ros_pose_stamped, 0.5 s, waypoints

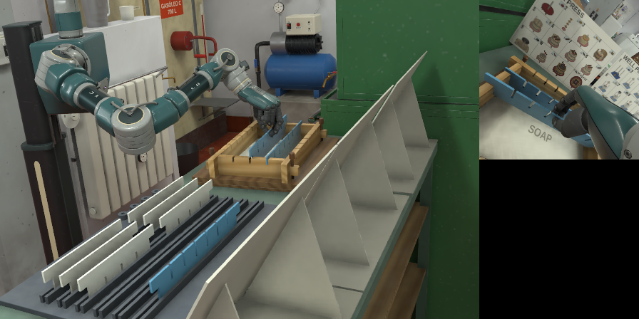R 632 -147 97, 6 1 -100, 96 -29 6, 0, tips 15 39 123, 24 53 126, 7 53 125, -10 43 55, -22 42 51. Base. Camera 719 -1637 551, -11 94 -34, 99 9 -7
pose: {position: {x: 0.6318, y: -0.1467, z: 0.0965}, orientation: {x: 0.802, y: 0.596, z: 0.029, w: 0.016}}
gripper: {position: 0.0000}
thumb: {thumb_x: 0.0152, thumb_y: 0.0387, thumb_z: 0.1235}
index: {index_x: 0.0236, index_y: 0.0526, index_z: 0.1255}
middle: {middle_x: 0.0069, middle_y: 0.0532, middle_z: 0.1248}
ring: {ring_x: -0.0098, ring_y: 0.0427, ring_z: 0.0555}
little: {little_x: -0.0219, little_y: 0.0422, little_z: 0.0506}
base: {forward: 0.0000, left: 0.0000, turn_left: 0.000}

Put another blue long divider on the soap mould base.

pose: {position: {x: 0.6305, y: -0.1477, z: 0.0935}, orientation: {x: 0.805, y: 0.591, z: 0.037, w: 0.031}}
thumb: {thumb_x: 0.0171, thumb_y: 0.0508, thumb_z: 0.1188}
index: {index_x: 0.0219, index_y: 0.0466, index_z: 0.1226}
middle: {middle_x: 0.0058, middle_y: 0.0476, middle_z: 0.1220}
ring: {ring_x: -0.0099, ring_y: 0.0425, ring_z: 0.0556}
little: {little_x: -0.0214, little_y: 0.0418, little_z: 0.0510}
